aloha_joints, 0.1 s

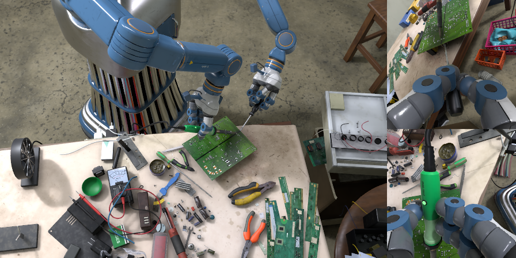R joints 15 73 33 95 -94 88 -76, 480 -173 108, 1 -61 -80, -86 40 -32, 14, tips 0 -46 120, 14 -9 106, -16 -10 106. L joints 48 105 68 65 -48 49 -37, 570 46 45, 15 -87 -48, -82 16 -55, 0, tips 0 15 117, 16 1 115, -15 -16 118. Torso joints 228. Camera 826 -655 1196, -27 37 -89, 78 62 2
[0.839, 1.831, 1.188, 1.135, -0.831, 0.852, -0.651, 0.00, 0.000, 0.015, 0.117, 0.016, 0.001, 0.115, -0.015, -0.016, 0.118, 0.257, 1.279, 0.580, 1.652, -1.636, 1.534, -1.329, 0.12, 0.000, -0.046, 0.120, 0.014, -0.009, 0.106, -0.016, -0.010, 0.106, 0.228]

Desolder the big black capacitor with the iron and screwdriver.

[0.839, 1.831, 1.188, 1.135, -0.831, 0.851, -0.651, 0.00, -0.001, 0.006, 0.112, 0.015, 0.002, 0.115, -0.009, -0.002, 0.110, 0.224, 1.286, 0.563, 1.613, -1.627, 1.572, -1.402, 0.00, 0.000, -0.030, 0.118, 0.015, -0.018, 0.094, -0.015, -0.016, 0.099, 0.228]
